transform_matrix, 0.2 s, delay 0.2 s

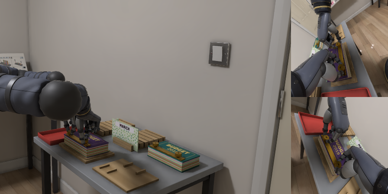R 470 -113 75, 0 -1 -100, 68 74 -1, 8, tips 15 32 124, 16 64 125, 7 44 68, -10 40 60, -21 40 54. L 449 7 75, 0 0 -100, -40 92 0, 6, tips 11 -32 123, 19 -63 125, 7 -44 68, -10 -40 60, -21 -40 54. Base. Camera 104 -1150 482, 50 84 -21, 86 -51 4
right matrix: -0.738 0.675 -0.003 0.470 0.675 0.738 -0.008 -0.113 -0.003 -0.008 -1.000 0.075; gripper: 0.008; thumb: 0.015 0.032 0.124; index: 0.016 0.064 0.125; middle: 0.007 0.044 0.068; ring: -0.010 0.040 0.060; little: -0.021 0.040 0.054
left matrix: -0.918 -0.397 -0.004 0.449 -0.397 0.918 0.002 0.007 0.003 0.003 -1.000 0.075; gripper: 0.006; thumb: 0.011 -0.032 0.123; index: 0.019 -0.063 0.125; middle: 0.007 -0.044 0.068; ring: -0.010 -0.040 0.060; little: -0.021 -0.040 0.054
base: 0.000 0.000 0.000

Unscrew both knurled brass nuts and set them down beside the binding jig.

right matrix: -0.988 0.157 0.001 0.470 0.157 0.988 -0.007 -0.113 -0.002 -0.007 -1.000 0.075; gripper: 0.000; thumb: 0.015 0.034 0.123; index: 0.016 0.060 0.124; middle: 0.007 0.044 0.064; ring: -0.010 0.041 0.057; little: -0.021 0.041 0.052
left matrix: -0.546 -0.838 -0.002 0.449 -0.838 0.546 -0.003 0.007 0.003 0.000 -1.000 0.076; gripper: 0.000; thumb: 0.018 -0.035 0.123; index: 0.015 -0.061 0.124; middle: 0.007 -0.045 0.064; ring: -0.010 -0.041 0.056; little: -0.021 -0.041 0.051
